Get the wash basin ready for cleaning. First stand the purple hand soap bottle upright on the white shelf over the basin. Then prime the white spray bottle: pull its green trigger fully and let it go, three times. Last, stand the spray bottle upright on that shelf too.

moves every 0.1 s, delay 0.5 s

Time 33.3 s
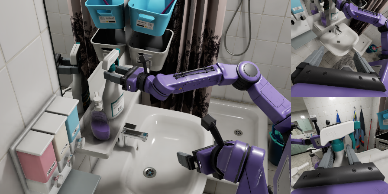C539 R466675504412502547547500588042e594680504 L534659390476564573594495535094e566680291

R547500475500500500538
R544500477
R537500481
R524500488
R512501494
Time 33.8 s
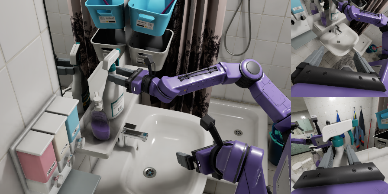C539 R472676500412502547547500588042e598678507 L534659391476564573594495535094e566680291

hold
hold
hold
hold
hold
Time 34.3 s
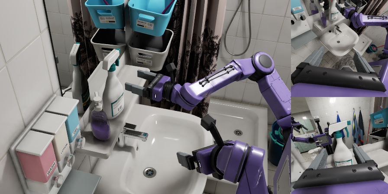C539 R489675491411501546546500589080e608674512 L534659391476564573594495535094e566680291

hold
R500499499
hold
hold
hold
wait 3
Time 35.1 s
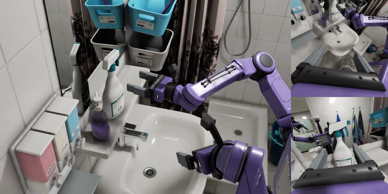C539 R490676491412502547547500588080e609674512 L534659391476564573594495535094e566680291

hold
hold
hold
hold
hold
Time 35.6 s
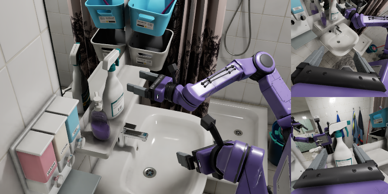C539 R490675491412502547547500588080e609674512 L534659391476564573594495535094e566680291

hold
hold
hold
hold
hold
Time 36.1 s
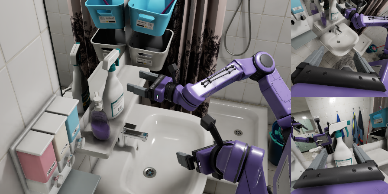C539 R490675491412502547547500588080e609674512 L534659391476564573594495535094e566680291

done
